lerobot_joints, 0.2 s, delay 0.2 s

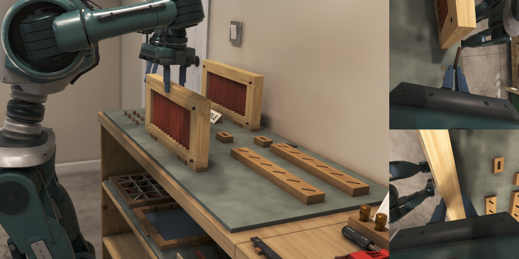R joints 104 -1 -99 87 -76 82 -16, 391 90 204, 0 -1 -100, 98 21 0, 35. L joints 104 81 -110 98 -60 93 -77, 351 376 178, -28 -42 -86, -96 12 26, 7. Torso joints 463. Base. Camera 131 -1316 484, 22 94 -27, 98 -22 4
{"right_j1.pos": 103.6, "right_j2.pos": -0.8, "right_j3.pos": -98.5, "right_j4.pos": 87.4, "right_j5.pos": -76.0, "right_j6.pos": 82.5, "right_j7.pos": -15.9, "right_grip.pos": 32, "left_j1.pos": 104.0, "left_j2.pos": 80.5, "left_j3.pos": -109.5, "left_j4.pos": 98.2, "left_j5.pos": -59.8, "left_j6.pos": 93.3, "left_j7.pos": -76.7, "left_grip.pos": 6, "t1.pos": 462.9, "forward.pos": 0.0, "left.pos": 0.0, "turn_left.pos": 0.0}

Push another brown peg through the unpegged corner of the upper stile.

{"right_j1.pos": 103.7, "right_j2.pos": -0.8, "right_j3.pos": -98.4, "right_j4.pos": 87.4, "right_j5.pos": -75.8, "right_j6.pos": 82.6, "right_j7.pos": -15.8, "right_grip.pos": 0, "left_j1.pos": 107.9, "left_j2.pos": 70.7, "left_j3.pos": -112.4, "left_j4.pos": 95.9, "left_j5.pos": -66.2, "left_j6.pos": 92.7, "left_j7.pos": -99.8, "left_grip.pos": 0, "t1.pos": 461.7, "forward.pos": -0.1, "left.pos": 0.0, "turn_left.pos": 0.0}
